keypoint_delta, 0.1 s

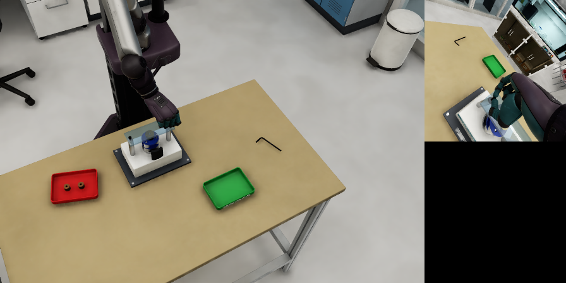R -89 1098 884, 0 100 1, 80 1 -60, 0, tips 18 36 106, 20 54 108, 6 45 63, -10 42 57, -22 42 51. Base. Camera 1255, 4 80 60, 100 -5 0

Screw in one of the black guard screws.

R498502503503499507497499489t500509495i501491494m500500500r499501499l500500500 B500500500
